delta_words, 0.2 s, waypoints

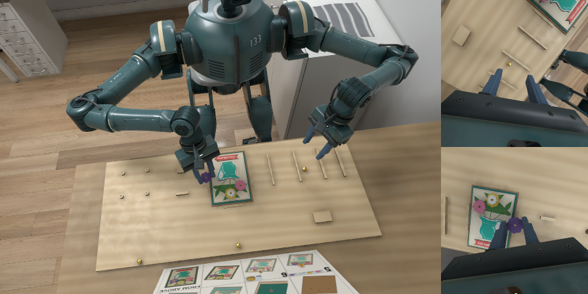R -85 784 360, 16 95 -29, -88 0 -48, 31. L 231 745 426, -27 95 -15, -48 0 88, 51. Base. Camera 851, -5 86 50, 100 5 0

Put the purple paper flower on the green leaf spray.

R right 24 down 13 away 4 tipaway 0 close 11 L right 0 B500500500
